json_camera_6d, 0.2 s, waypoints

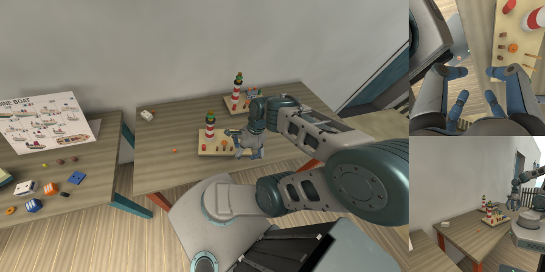R 181 66 652, 0 58 81, 71 -57 41, 59, tips 0 -39 157, 39 0 158, 0 39 157, -39 0 158. Base. Head -35 54. Camera 755, 0 -58 -81
{"arm": {"position": [0.181, 0.066, 0.652], "rotation": [-0.704, -0.579, 0.410, 0.710, -0.572, 0.411], "gripper": 0.059, "thumb": [0.000, -0.039, 0.157], "index": [0.039, 0.000, 0.158], "middle": [0.000, 0.039, 0.157], "ring": [-0.039, 0.000, 0.158]}, "base": [0.000, 0.000, 0.000], "head": [-0.616, 0.948]}

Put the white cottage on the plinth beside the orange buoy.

{"arm": {"position": [0.181, 0.066, 0.652], "rotation": [-0.705, -0.579, 0.410, 0.710, -0.572, 0.412], "gripper": 0.059, "thumb": [0.000, -0.040, 0.157], "index": [0.039, 0.000, 0.158], "middle": [0.000, 0.039, 0.157], "ring": [-0.040, 0.000, 0.158]}, "base": [0.008, 0.000, 0.023], "head": [-0.615, 0.948]}
